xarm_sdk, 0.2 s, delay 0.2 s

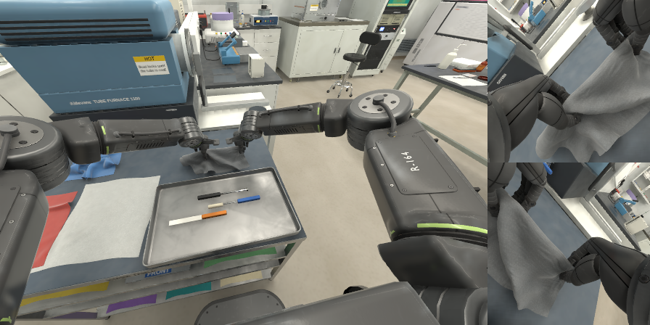R 640 -95 50, 0 0 -100, 98 17 0, 1, tips 11 29 105, 18 43 106, 2 42 107, -11 38 102, -23 40 92. L 638 43 52, 0 0 -100, -99 15 0, 14, tips 13 -19 105, 18 -47 106, 3 -45 106, -10 -54 102, -23 -41 92. Base. Camera 134 -16 506, 68 -13 -72, -19 -98 0
right.set_servo_cartesian([639.7, -95.1, 50.4, -179.9, 0.2, 100.0])
right.set_gripper_position(9)
right.move_thumb(11.5, 29.3, 105.3)
right.move_index(18.5, 43.2, 105.8)
right.move_middle(1.9, 42.5, 107.1)
right.move_ring(-10.5, 38.1, 102.2)
right.move_little(-23.1, 40.1, 91.9)
left.set_servo_cartesian([638.2, 42.7, 51.9, 179.9, -0.3, -98.3])
left.set_gripper_position(150)
left.move_thumb(12.5, -19.3, 104.8)
left.move_index(17.5, -47.1, 105.6)
left.move_middle(3.1, -45.2, 105.9)
left.move_ring(-10.2, -53.8, 102.2)
left.move_little(-23.3, -40.5, 92.3)
base.move(0.0, 0.0, 0.0)

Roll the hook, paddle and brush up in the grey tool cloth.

right.set_servo_cartesian([649.7, -95.1, 70.9, -179.9, 0.2, 100.0])
right.set_gripper_position(0)
right.move_thumb(13.7, 46.3, 99.7)
right.move_index(17.0, 33.7, 102.0)
right.move_middle(3.5, 35.8, 103.4)
right.move_ring(-10.5, 38.0, 102.2)
right.move_little(-22.9, 40.2, 91.8)
left.set_servo_cartesian([649.0, 42.5, 72.1, 179.9, -0.2, -98.3])
left.set_gripper_position(0)
left.move_thumb(12.7, -22.9, 104.7)
left.move_index(17.4, -44.8, 104.9)
left.move_middle(3.3, -43.1, 104.9)
left.move_ring(-10.2, -54.0, 102.2)
left.move_little(-23.2, -40.3, 92.2)
base.move(0.1, 0.0, 0.0)
